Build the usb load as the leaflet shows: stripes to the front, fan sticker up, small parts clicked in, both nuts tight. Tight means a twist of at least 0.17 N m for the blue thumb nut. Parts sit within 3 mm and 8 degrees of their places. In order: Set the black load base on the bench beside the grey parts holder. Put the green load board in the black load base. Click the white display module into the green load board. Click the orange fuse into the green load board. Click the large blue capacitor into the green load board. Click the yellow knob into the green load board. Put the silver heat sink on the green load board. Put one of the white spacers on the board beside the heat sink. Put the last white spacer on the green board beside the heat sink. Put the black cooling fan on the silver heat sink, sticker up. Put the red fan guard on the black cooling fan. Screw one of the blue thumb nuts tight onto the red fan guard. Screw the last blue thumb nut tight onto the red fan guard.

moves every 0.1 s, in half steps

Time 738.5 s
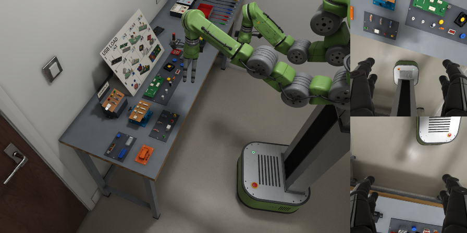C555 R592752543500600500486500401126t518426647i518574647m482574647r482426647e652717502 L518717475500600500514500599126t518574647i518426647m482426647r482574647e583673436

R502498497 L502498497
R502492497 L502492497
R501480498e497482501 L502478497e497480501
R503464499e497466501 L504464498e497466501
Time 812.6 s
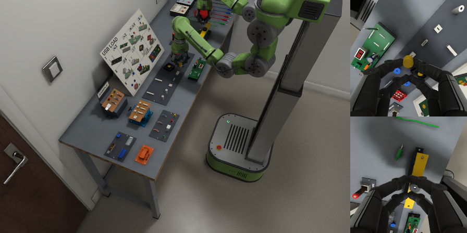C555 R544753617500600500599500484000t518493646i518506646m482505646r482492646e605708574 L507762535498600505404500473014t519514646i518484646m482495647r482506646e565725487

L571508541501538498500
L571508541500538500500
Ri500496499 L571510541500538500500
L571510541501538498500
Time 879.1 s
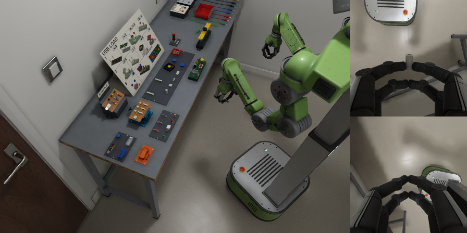C555 R648786575500600500578500437000t518493646i518506646m482505646r482492646e680743507 L569794492501600500422500437007t518512630i518489630m482493629r482506629e607760432

R501454498e499456502 L501456498e500456500
R499458497e500458500 L501458498e500458500
R499456497e500456500 L500454500e500458500
R501456498e499456502 L501456498e500458500
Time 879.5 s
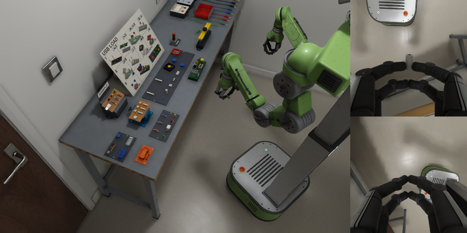C555 R648777575500600500578500437000t518493646i518506646m482505646r482492646e680734507 L569785492501600500422500437007t518512630i518489630m482493629r482506629e607751432

R501454498e499456502 L501454498e500456500
R501456498e499458502 L501458498e500458500
R501458498e500460500 L501458498e500460500
R501458498e500460500 L501458498e500460500
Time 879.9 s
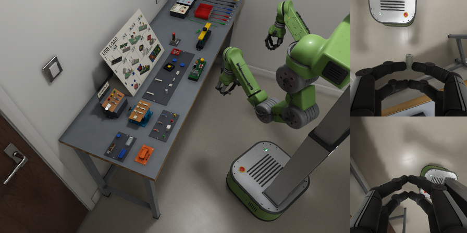C555 R648768575500600500578500437000t518493646i518506646m482505646r482492646e680725507 L569777492501600500422500437007t518512630i518489630m482493629r482506629e607742432

R501458498e500458500 L501458498e500460500
R501456498e499458502 L501458498e500458500
R501456498e499458502 L501456498e500458500
R501456498e499458502 L501456498e500458500
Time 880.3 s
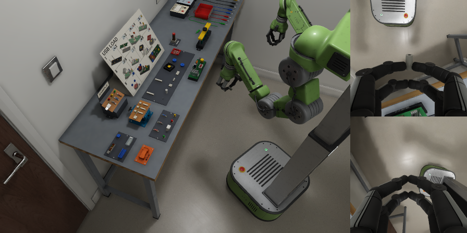C555 R648761575500600500578500437000t518493646i518506646m482505646r482492646e680717507 L569769492501600500422500437007t518512630i518489630m482493629r482506629e607734432

R501462498e500460500 L501462498e500462500
R501468498e500466500 L501468498e503466499
R501474498e499470497 L501474498e503472499
R501482498e498480499 L501482498e502482501
